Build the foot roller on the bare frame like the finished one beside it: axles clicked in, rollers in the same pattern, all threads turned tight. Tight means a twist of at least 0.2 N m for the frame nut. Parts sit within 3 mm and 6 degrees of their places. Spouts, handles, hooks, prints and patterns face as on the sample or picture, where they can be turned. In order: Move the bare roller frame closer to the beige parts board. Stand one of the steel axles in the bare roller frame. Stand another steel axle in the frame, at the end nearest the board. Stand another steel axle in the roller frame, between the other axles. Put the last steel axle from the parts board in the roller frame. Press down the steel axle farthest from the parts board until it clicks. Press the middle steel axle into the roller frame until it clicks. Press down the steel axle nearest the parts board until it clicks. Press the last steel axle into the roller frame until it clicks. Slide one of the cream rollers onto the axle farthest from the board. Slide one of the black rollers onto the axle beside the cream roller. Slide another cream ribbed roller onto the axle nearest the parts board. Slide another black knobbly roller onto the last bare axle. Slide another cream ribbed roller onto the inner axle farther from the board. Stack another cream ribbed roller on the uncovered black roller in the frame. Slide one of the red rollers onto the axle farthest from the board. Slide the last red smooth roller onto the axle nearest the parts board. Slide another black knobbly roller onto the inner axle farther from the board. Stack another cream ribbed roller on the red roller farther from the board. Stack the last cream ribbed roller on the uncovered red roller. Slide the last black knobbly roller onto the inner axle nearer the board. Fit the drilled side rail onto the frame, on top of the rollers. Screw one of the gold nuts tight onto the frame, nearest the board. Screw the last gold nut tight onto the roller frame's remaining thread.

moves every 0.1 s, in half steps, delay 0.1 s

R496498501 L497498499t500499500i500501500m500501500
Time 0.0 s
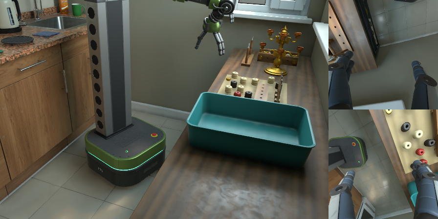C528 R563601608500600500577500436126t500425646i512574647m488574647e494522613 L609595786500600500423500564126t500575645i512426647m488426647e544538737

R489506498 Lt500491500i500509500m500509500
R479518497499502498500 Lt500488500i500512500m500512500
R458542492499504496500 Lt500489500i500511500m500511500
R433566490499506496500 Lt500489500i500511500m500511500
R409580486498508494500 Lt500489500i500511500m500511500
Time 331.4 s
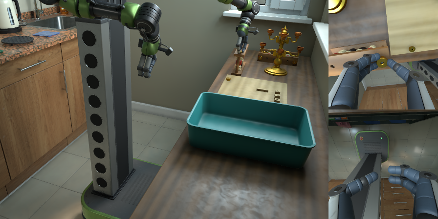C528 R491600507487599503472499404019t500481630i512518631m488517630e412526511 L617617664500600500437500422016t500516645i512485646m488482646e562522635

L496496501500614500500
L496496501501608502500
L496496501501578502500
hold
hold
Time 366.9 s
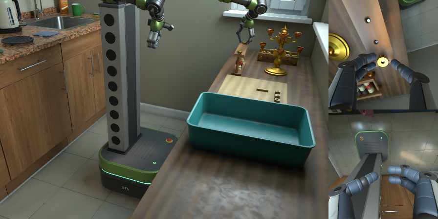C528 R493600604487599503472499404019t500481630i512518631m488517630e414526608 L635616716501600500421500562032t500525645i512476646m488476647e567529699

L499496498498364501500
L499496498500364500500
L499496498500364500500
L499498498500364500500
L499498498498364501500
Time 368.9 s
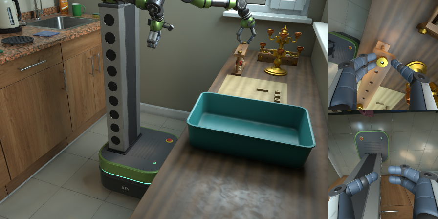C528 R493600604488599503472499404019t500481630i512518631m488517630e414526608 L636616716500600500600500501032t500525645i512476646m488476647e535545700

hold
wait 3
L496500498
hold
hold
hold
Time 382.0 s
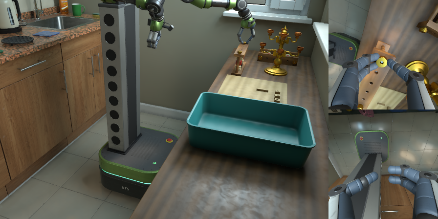C528 R493600604487599503472499404019t500481630i512518631m488517630e414526608 L636616716499600500599501489017t500516645i512483646m488482646e536545701

L498498497499634498500
L498498497497638499500
L498498497497638499500
L499498498497638499500
L499498498497638499500
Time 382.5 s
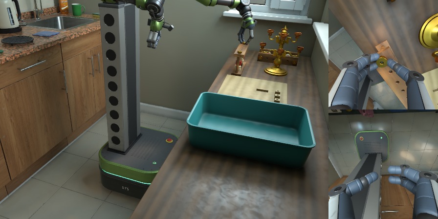C528 R493600604488599503472499404019t500481630i512518631m488517630e414526608 L636617715499600501548501412016t500516645i512484646m488482646e547540706

L497498499500638500500
L497496499500638500500
L497498499500638500500
L498496501501638502500
L498498501501638502500
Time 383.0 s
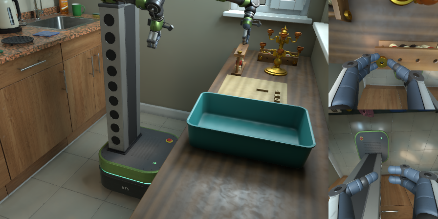C528 R493600604488599503472499404019t500481630i512518631m488517630e414526608 L635617715501600500451500413016t500516645i512484646m488482646e565529710

L497498502501638502500
L497496502501638502500
L497498502503638501500
L499498503502638499500
L499498503502640499500
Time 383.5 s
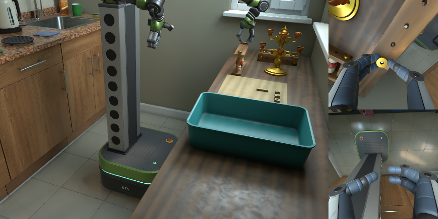C528 R493600604487599503472499404019t500481630i512518631m488517630e414526608 L635617715500600499400500494016t500516645i512484646m488482646e577520705

L499496503502640499500
L499498503503640498500
L499498503503638498500
L501498502503638498500
L500496500503640498500
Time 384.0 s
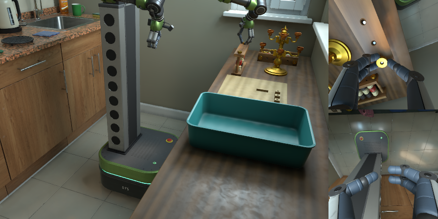C528 R493600604487599503472499404019t500481630i512518631m488517630e414526608 L635617716499600498442501582016t500516645i512484646m488482646e564531698

L500498500503640498500
L500498500502640496500
L502498499502640496500
L502496499499640496500
L502496499501634494500
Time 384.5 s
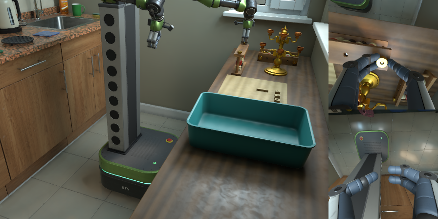C528 R493600604487599503472499404019t500481630i512518631m488517630e414526608 L635617716498600499539502592016t500516645i512484646m488482646e545541697

L502498499501626494500
L502496499501608494500
L503496501501572494500
hold
hold
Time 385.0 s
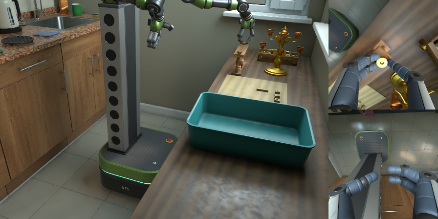C528 R493600604487599503472499404019t500481630i512518631m488517630e414526608 L636617716499600500595501532016t500516645i512484646m488482646e535545699

hold
hold
L500496500500496500500t500491497i500506498m500507498
L498496501500486500500t500498500i500502500m500502500
L498496501500454500500t500501500i500499500m500499500
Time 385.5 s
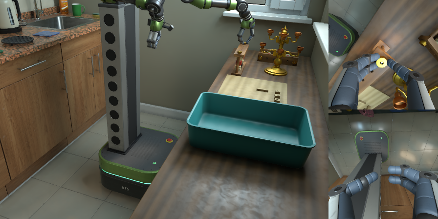C528 R493600604487599503472499404019t500481630i512518631m488517630e414526608 L636617716500600500596500528017t500516645i512484646m488482646e535545699

L497496502500422500500t500502500i500498500m500498500
L497496499500394500500t500504499i500496499m500497499
L497494499502376499500t500506500i500494500m500495500
L497496499502368499500t500506500
L498496501502364499500m500498500
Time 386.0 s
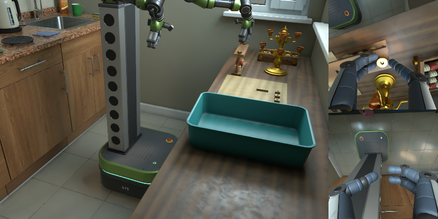C528 R493600604488599503472499404019t500481630i512518631m488517630e414526608 L635616716499600499560501580027t500522645i512479646m488477646e539544697

L498498501503362501500i500498500
L499496498503362501500
L498496497501362502500
L496498498500364500500
L496498498500364500500
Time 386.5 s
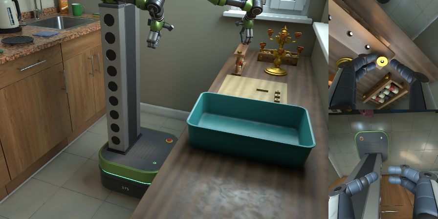C528 R493600604487599503472499404019t500481630i512518631m488517630e414526608 L635616716500600500464500593032t500525645i512476646m488476646e557536697

L496498498500364500500
L496496498498362501500
L496496498498362501500
L497496499498364501500
L499496498498364501500
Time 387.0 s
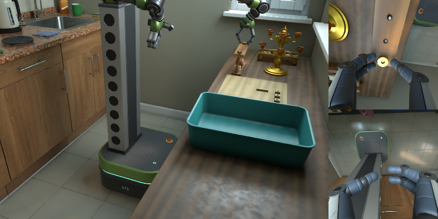C528 R493600604487599503472499404019t500481630i512518631m488517630e414526608 L635616715501600500402501519032t500525645i512476646m488476646e573524702

L499496498500364500500
L499498498500362500500
L499498498500364500500
L499498498498364501500
L499498498497364499500
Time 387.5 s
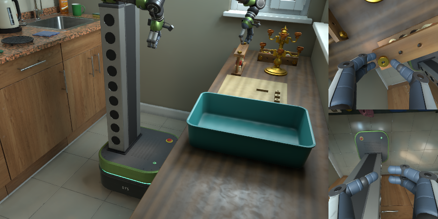C528 R493600604487599503472499404019t500481630i512518631m488517630e414526608 L635616715500600501432501427032t500525645i512476646m488476646e571525709

L499498498499362498500
L499500498499362498500
L499500498499362498500
L497500499499364498500
L498500501500364500500
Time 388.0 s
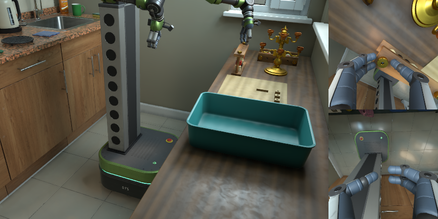C528 R493600604487599503472499404019t500481630i512518631m488517630e414526608 L636616715500600500526500403032t500525645i512476646m488476646e554537708

L498500501499392498500
L499500498501436497500
L499500498501474497500
hold
hold
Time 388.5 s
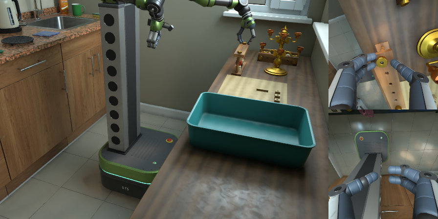C528 R493600604488599503472499404019t500481630i512518631m488517630e414526608 L636616715500600500575500434032t500525645i512476646m488476646e542542704

hold
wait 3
L496498498t500495500i500504500m500504500
hold
Lt500495500i500504500m500504500
L497498499t500495500i500504500m500504500
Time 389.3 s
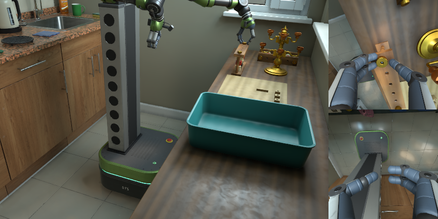C528 R493600604487599503472499404019t500481630i512518631m488517630e414526608 L636617715500600500575500434025t500521645i512479646m488479646e541543704

Lt500495500i500504500m500504500
Lt500495500i500504500m500504500
Lt500501500i500505500m500499500
L497498499500508500500t500495498i500503499m500503499
L497498499501544502500t500490495i500506497m500508497
L498498497501584502500t500489496
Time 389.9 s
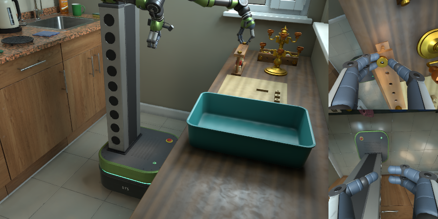C528 R493600604487599503472499404019t500481630i512518631m488517630e414526608 L636616715500600500574500433020t500518646i512483647m488481647e541543704

L498498497500614500500m500507498
L498498497498626501500i500506498m500508498
L496496498498630501500t500490496i500507498
L494496499498630501500t500488496i500508498m500509497
L494496499498630501500t500487495m500510497
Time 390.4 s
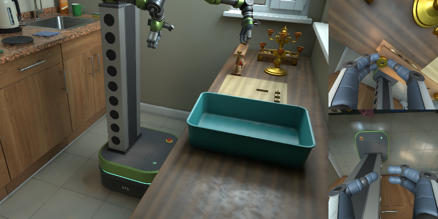C528 R493600604487599503472499404019t500481630i512518631m488517630e414526608 L635617715500600501508501400017t500517645i512484646m488482646e554536708

L496496501498628501500
L496496501500630500500i500508497
L496496501500630500500
L496496501501630502500
L497496502501630502500
